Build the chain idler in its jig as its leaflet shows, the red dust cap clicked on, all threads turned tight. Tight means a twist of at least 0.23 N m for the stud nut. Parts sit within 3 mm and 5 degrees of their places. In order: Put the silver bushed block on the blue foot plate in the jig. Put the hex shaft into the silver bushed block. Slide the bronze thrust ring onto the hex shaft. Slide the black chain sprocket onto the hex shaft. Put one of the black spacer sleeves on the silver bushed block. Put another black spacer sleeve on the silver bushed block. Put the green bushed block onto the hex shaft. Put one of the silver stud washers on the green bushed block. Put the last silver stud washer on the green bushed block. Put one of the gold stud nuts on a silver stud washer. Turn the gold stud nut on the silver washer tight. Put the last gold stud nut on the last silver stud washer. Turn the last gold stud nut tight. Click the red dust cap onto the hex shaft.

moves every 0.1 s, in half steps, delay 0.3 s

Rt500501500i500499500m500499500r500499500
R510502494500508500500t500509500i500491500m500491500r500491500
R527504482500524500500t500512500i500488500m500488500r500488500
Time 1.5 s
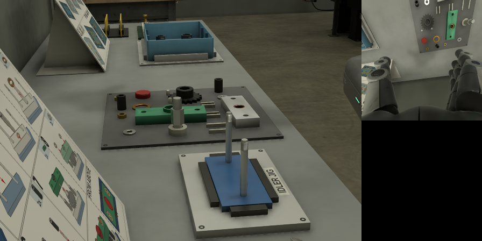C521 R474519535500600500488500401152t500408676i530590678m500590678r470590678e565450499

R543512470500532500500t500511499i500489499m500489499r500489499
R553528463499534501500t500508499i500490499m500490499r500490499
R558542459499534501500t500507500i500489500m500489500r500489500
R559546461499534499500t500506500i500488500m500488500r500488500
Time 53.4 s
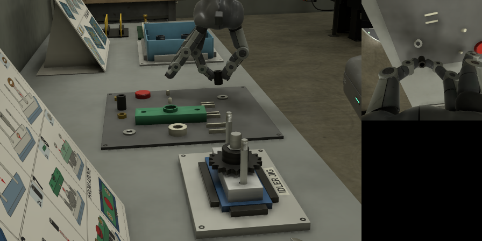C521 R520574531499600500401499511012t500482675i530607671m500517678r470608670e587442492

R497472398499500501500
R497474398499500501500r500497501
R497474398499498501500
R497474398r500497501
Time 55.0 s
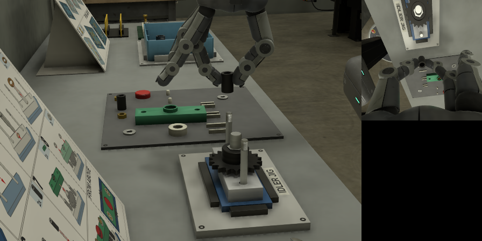C521 R517553441496600502400496508012t500482675i530602674m500517678r470594676e598440480

R499500493
hold
hold
R499500501499500501500
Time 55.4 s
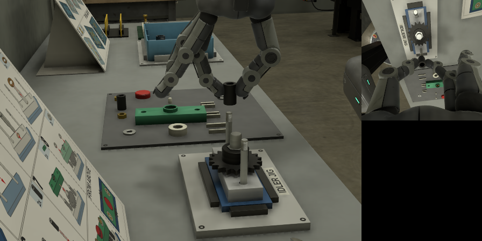C521 R517554431496600501400495507012t500482675i530602674m500517678r470594676e595440478

hold
R501506501
R500518500499500501500
R500524500500500503500
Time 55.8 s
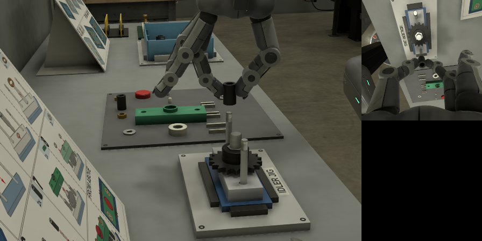C521 R517554431495600500400495507012t500482675i530602674m500517678r470594676e595440478

R500522500
R500526500
R500538500
R500548500
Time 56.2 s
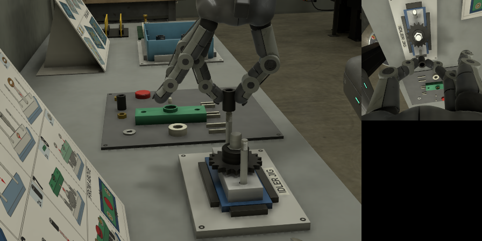C521 R517558431494600500400494507012t500482675i530602674m500517678r470594676e593441478

R500552500
R500546500
R501536501
R500522500
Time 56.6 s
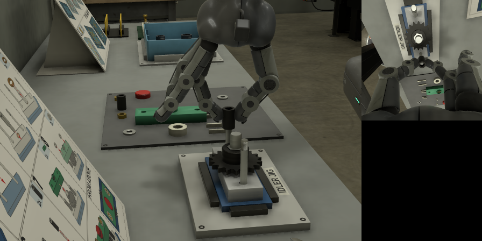C521 R517567431494600500400494507012t500482675i530602674m500517678r470594676e588442476

R500508500
hold
hold
R500500500t500521491i500505497m500464481
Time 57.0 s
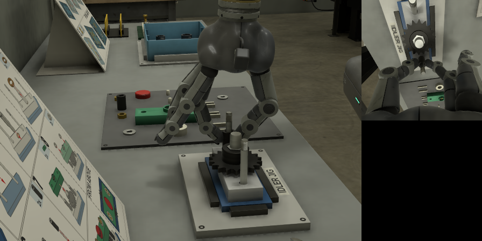C521 R517574431494600500400494507012t500482675i530602674m500517678r470594676e584443475

R500502500t500507497i500502499m500487495
R500500500t500499500i500501500m500501500
R501496501t500498500i500499500m500502500
R500484506t500497500m500503500
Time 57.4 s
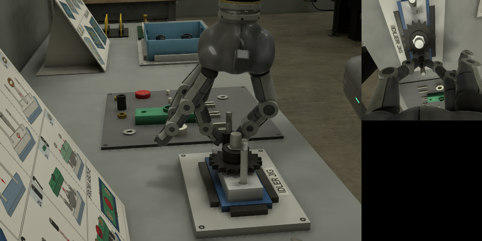C521 R517574431493600500400493507013t500481675i530603674m500517678r470594676e584442475

R496472514t500496500m500503500
R489470542500498497500t500491500i500512493m500508499r500514493
R480476571i500516489m500507500r500520489
R472484589i500513491
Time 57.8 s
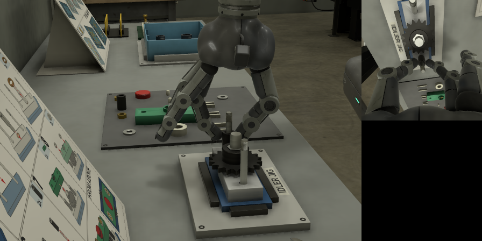C521 R517570432493600500400493507020t500478675i530601674m500521678r470594676e587442476

R469490597500500497500r500514490
R464496599i500512490r500511492
R458500597501498499500t500500501r500509493
R452502594501498499500r500506495
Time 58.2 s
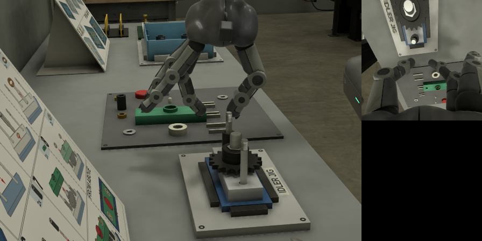C521 R511566450495600500400495506034t500470675i530614666m500528678r470614665e590441480

R447502590
R441504587501500499500i500504496
R438504584
R436506581501500499500
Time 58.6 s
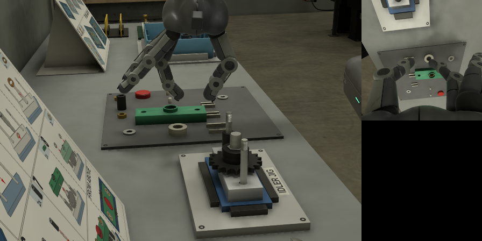C521 R501566471497600500400497505034t500470676i530622660m500528678r470624658e584442483

R432508580501498499500i500505496
R427510578
R426510574500500500500i500503497
R428512569500500500500
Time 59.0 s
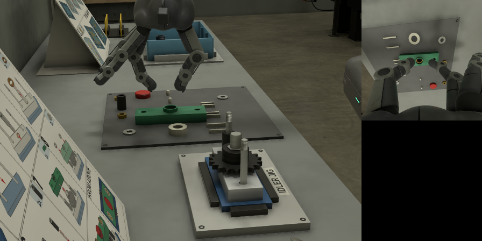C521 R486568490498600500400498504034t500470676i530622659m500528678r470624657e571446487

R429514568501498499500
R443518553
R460520536
R479512519
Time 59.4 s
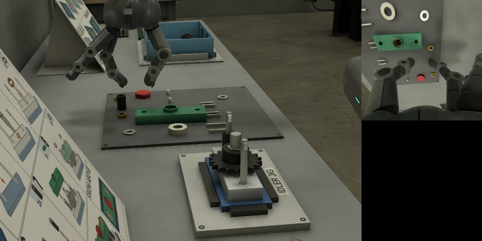C521 R470570505500600500400500503034t500470676i530625657m500528678r470624657e556454493

hold
hold
R501498499500500500500
hold
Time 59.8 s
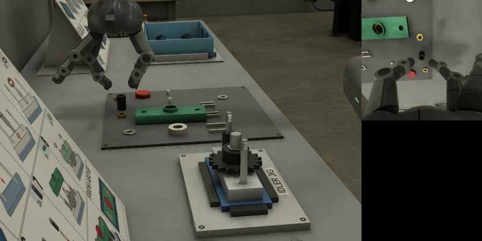C521 R465573511500600500400500503034t500470676i530625657m500528678r470624657e551458496

hold
R499518499
R499536499
R499544499
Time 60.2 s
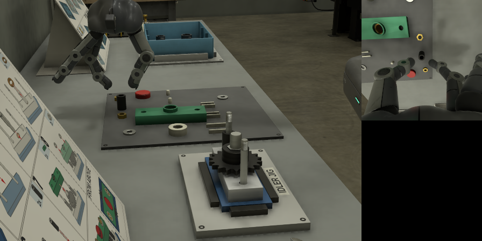C521 R465573510500600500400500503034t500470676i530625657m500528678r470624657e551458496

R500536500
R503520500
R500506500
R500500500
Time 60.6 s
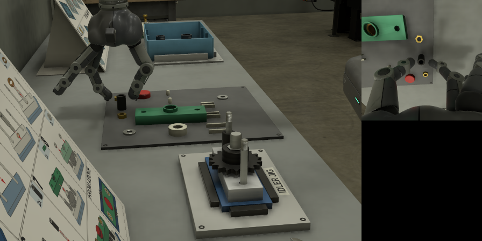C521 R465581510501600500400501503034t500470676i530625656m500528678r470624657e547461496

hold
Rt500505500m500496500
Rt500506500m500495500
Rt500506500m500495500
Rt500506500m500495500
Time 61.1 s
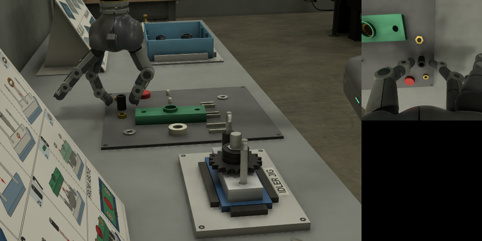C521 R465582510500600500400500503032t500471676i530625656m500527678r470624657e547461496

Rt500506500m500495500
Rt500506500m500495500
Rt500506500m500495500
Rt500506498i500499501m500492497r500500501
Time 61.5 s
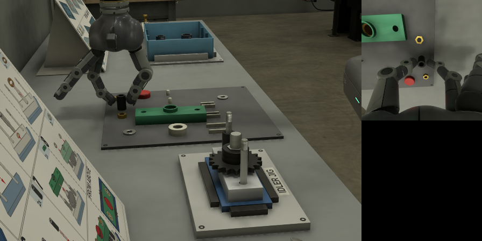C521 R465582510500600500400500503019t500478676i530625656m500521678r470624657e547461496

Rt500516492i500494505m500474488r500496504
Rt500526486i500493506m500459477r500493506
R500496500t500529484i500493506m500456473r500493506
R503480495i500492506m500455473r500492506
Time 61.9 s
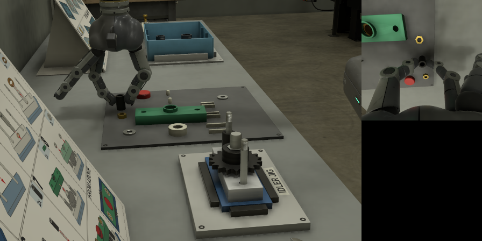C521 R465582510500600500400500503014t500482676i530624658m500519678r470624658e547461496

R508464485i500492506r500492506
R522456459t500527486i500492506r500492506
R537460433500502500500i500492505r500492505
R543464416i500492505r500492505
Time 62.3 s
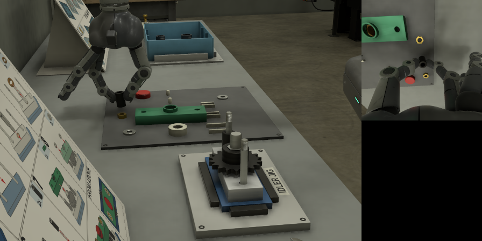C521 R465578509500600500400500503012t500483675i530614666m500519678r470614665e550459495

R546468411501500501500i500492505r500493504
R548470409i500492504r500492504
R548472409
R545474409497502500500r500494503
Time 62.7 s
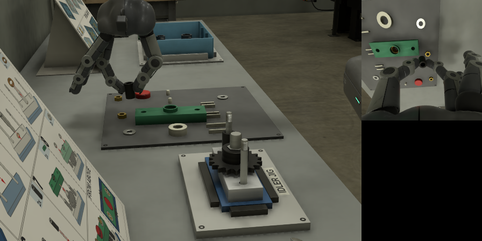C521 R474570492499600501400499504012t500483675i530604672m500519678r470605672e561451488

R546476408i500496502r500495502
R549476408500500500500
R548478409500500500500
R546478408
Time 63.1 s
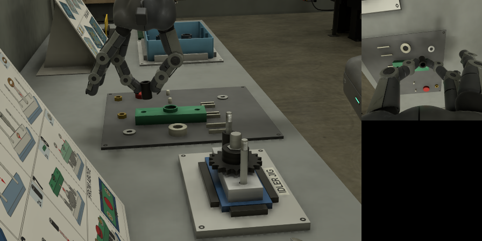C521 R485564471498600500400498505012t500483675i530598675m500519678r470597675e571446482

R548478409
R548480406500500500500
R548482406
R549482408499502501500
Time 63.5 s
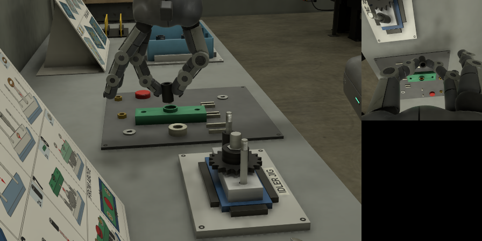C521 R495559451497600500400497505012t500483675i530595676m500519678r470595676e580443479

R548482409
R546482408
R545486406500500500500
R548490409
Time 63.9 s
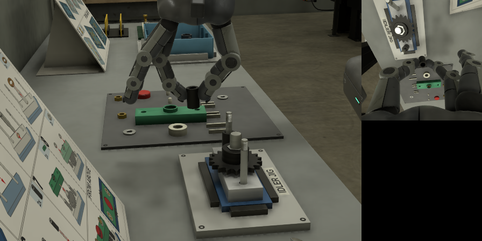C521 R506555431496600500400496506012t500483675i530595676m500519678r470595676e585442475

R546492413
R535498431499500501500
R524506452
R513504475
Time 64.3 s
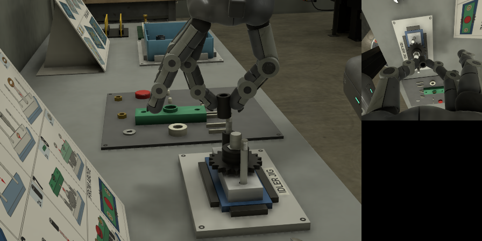C521 R517553410496600501400496507012t500483675i530595676m500519678r470595676e585443471

R505500493
hold
hold
R500512500501502501500
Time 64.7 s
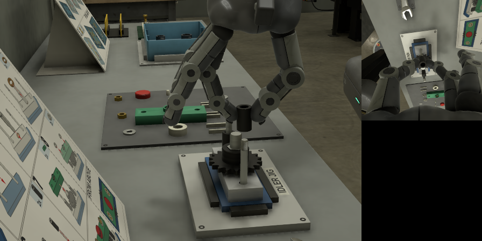C521 R520554404495600501400495507012t500483675i530595676m500519678r470595676e584443469

R503524500
R501526499501500501500
R500522500
R501532501t500527487i500499500m500454472
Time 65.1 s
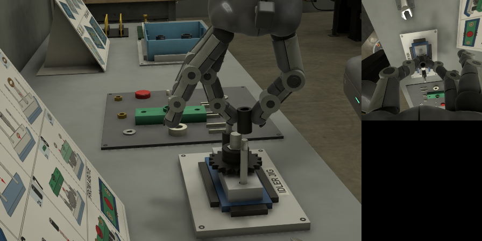C521 R520556404495600501400494507012t500483675i530595676m500519678r470595676e583444469

R501544501
R500550500
R500550500
R500542500
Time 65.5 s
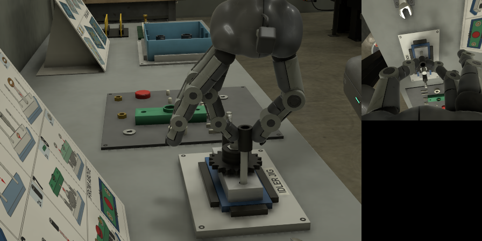C521 R520564404494600502400494507012t500483675i530594677m500519678r470595676e580445467

R500530500
R500514500
R501504501
hold
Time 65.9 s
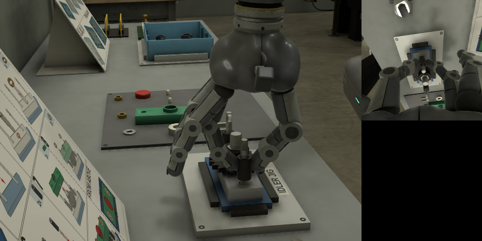C521 R520573404494600502400494507012t500483675i530594676m500518678r470595676e576447464

hold
Rt500521491m500464481
R500502500t500507497m500487495
R500500500t500499500m500501500
R500496500t500498500m500502500
R500488500t500497500m500502500
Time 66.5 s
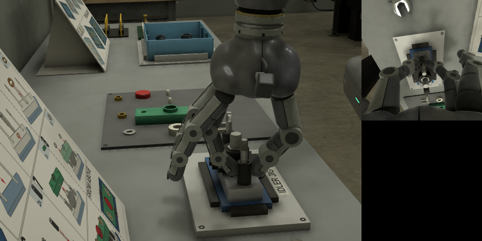C521 R520574404494600501400494507013t500482675i530594676m500519678r470595676e576447464

R500474500500500497500t500496500m500503500
R499456501499500496500t500492500i500515492m500505500r500514493
R499442501498500494500i500520489r500520489
R500440500499500493500i500522487m500502500r500520488
R500446500499500493500i500517488r500516489
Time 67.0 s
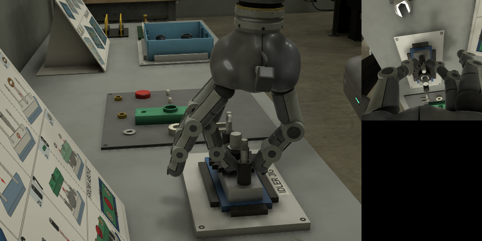C521 R520569404495600501400495507021t500479675i530594676m500523678r470595676e578446466

R497468500r500511491
R499490501500500497500i500505495
Ri500505496r500504497
hold
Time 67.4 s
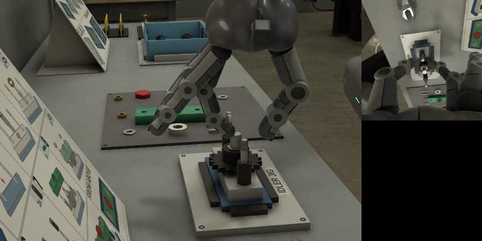C521 R520557404499600500400499507030t500473675i530620661m500526678r470619662e581444468

Rt500499501
Rt500490504i500499501m500509503r500495504
Rt500470507i500487509m500529505r500485511
Rt500449504i500481514m500545503r500475517
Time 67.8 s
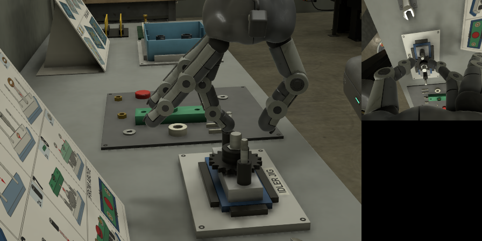C521 R520557404500600500400500507030t500472675i530622659m500526678r470625657e581444468

Rt500446497i500477514m500553497r500472516
Rt500461494i500479511m500538495
Rt500479494m500521495r500489505
Rt500490496
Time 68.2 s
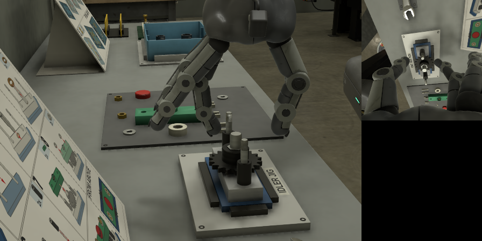C521 R520557404500600500400500507100t500438683i530609670m500561684r470606670e581444468

Rt500496498
R500496503500502500500t500502498i500495500m500497499r500495500
R495480515500516500500t500510499i500487500m500488500r500487500
R488464535500530500500t500511500r500488500
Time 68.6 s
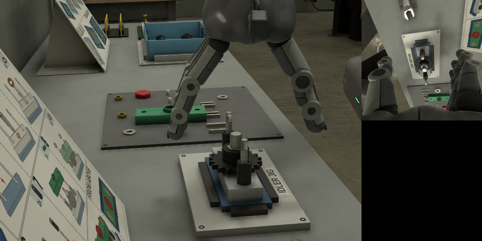C521 R520557404500600500400500507152t500409677i530591678m500590678r470591678e581444468

R481466563500536500500t500510500i500490500m500489500r500489500
R472480583500538500500t500508500i500490500m500489500r500489500
R469494595500538500500t500506500i500489500m500489500r500489500
R467500596500536500500t500506500i500490500m500489500r500489500
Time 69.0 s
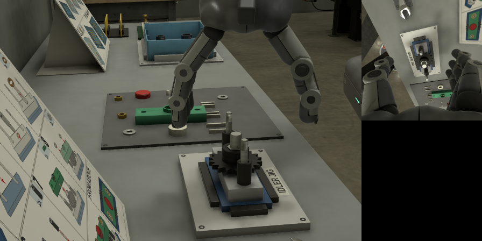C521 R518552409500600500402500522137t500419676i530578679m500579679r470578678e585443472

R467506596501536499500t500507500i500489500m500489500r500488500
R469512595501536499500t500507499i500489500m500489500r500488500
R469514595501538501500t500508499i500489500m500489500r500488500
R469516595501538501500t500509499i500489500m500489500r500488500
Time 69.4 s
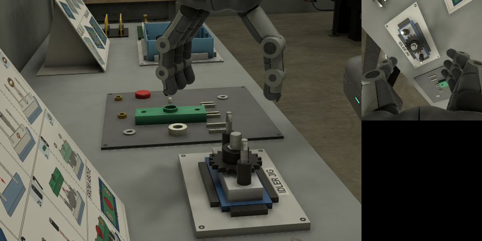C521 R511551430500600499413500549115t500426677i530566679m500565678r470565678e589441477

R469520595500536500500t500510500i500489500m500489500r500488500
R468522593501536499500t500510500i500489500m500488500r500490500
R469524592503538500500t500511500i500495500m500495500r500495500
R471528590501538501500t500511500i500495500m500495500r500497500
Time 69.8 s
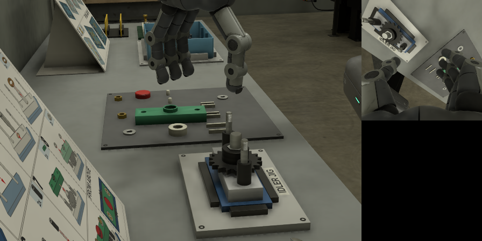C521 R505554451500600499431501572093t500436676i530553678m500552678r470550678e588441480

R471532590501536501500t500510500i500496500r500498500
R471536590501536501500t500500499i500499500m500499500r500499500
R471540585501536501500t500507499i500494499m500494499r500495499
R474546576501538501500t500503500i500498500m500499500r500499500
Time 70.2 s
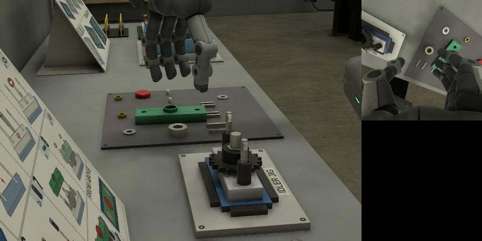C521 R498560471500600499454501589073t500447676i530545679m500544678r470543678e582443482

R481548557501538501500t500505500i500499500
R489544536501534501500t500504500i500499500m500499500r500499500
R496526517501520501500t500514498i500493499m500493499r500494499
Rt500502500i500501500m500501500r500501500
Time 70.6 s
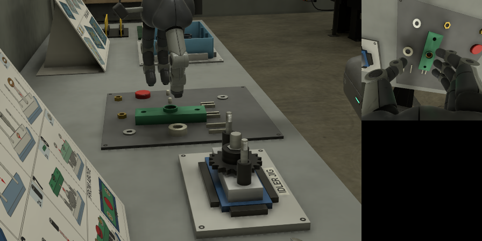C521 R492570489500600500481500598064t500453676i530541678m500540678r470540678e572446484

hold
R500498497500500500500t500496501
hold
R500500500
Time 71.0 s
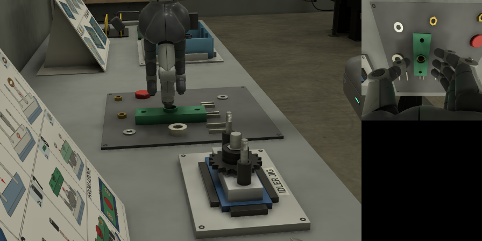C521 R491574492500600500494500600055t500460675i530539678m500539678r470539678e570447484

R500504500
R500520500
R499538501
R499544501
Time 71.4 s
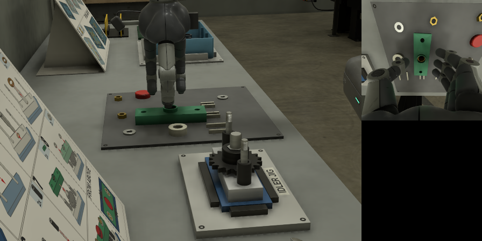C521 R491574492500600500494500600061t500457676i530541678m500541678r470541678e570447484

R500538500
R501522499
hold
R501500501
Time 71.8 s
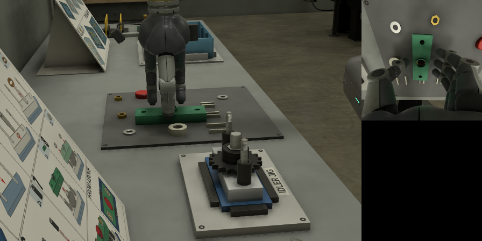C521 R490582492500600500494500600061t500457676i530541678m500541678r470541678e565449484

hold
hold
hold
Rt500505500i500495500m500495500r500495500
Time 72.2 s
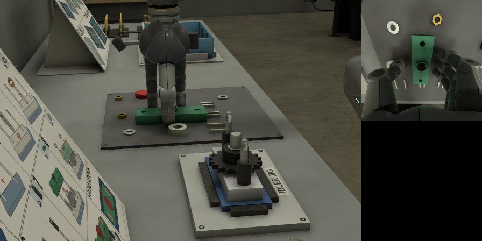C521 R491584492500600500494500600061t500457676i530541678m500541678r470541678e564449484

hold
Rt500505500i500495500m500495500r500495500
Rt500505500i500495500m500495500r500495500
Rt500505500i500495500m500495500r500495500
Rt500505500i500494500m500494500r500495500
Rt500499500i500494500m500494500r500495500
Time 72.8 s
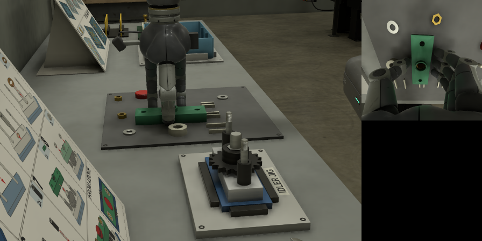C521 R491584492500600500494500600052t500461676i530537678m500537678r470536678e564449484

Rt500499500i500499500m500499500r500499500
Rt500512497i500495498m500495498r500495498
Rt500526492i500489497m500489497r500490497
Rt500534487i500484495m500484495r500484495
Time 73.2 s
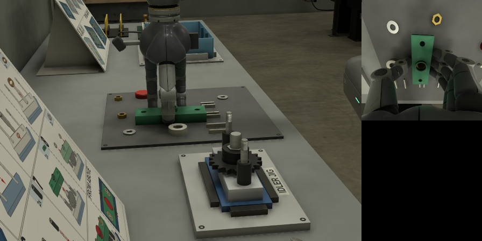C521 R491584492500600500494500600045t500463676i530531679m500531679r470532678e564449484

Rt500532488
R500490500500496500500i500483495m500483495r500483495
R500472500500492500500
R503454489500484500500
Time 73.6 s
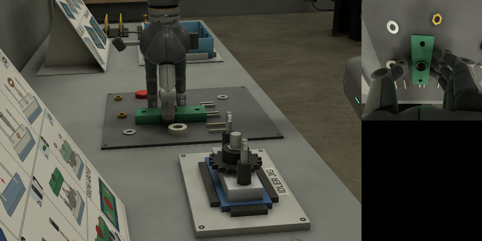C521 R491584492500600500494500600042t500466675i530531678m500531678r470531678e564449484

R510444475500472500500
R515448460500464500500
R519454446500462500500
R522460438500464500500
